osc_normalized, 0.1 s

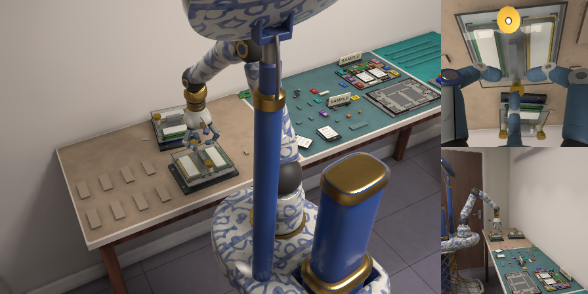R 446 21 119, 0 1 -100, 69 73 0, 38, tips 0 -27 132, 24 13 132, -23 13 133. Base. Camera -546 563 1046, 65 -41 -64, -56 -83 -4

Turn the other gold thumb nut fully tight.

[0.023, -0.002, -0.001, 0.001, 0.002, 0.239, 0.47, 0.000, 0.000, 0.000, 0.000, 0.000, 0.000, 0.000, 0.000, 0.000, 0.000, 0.000, 0.000]
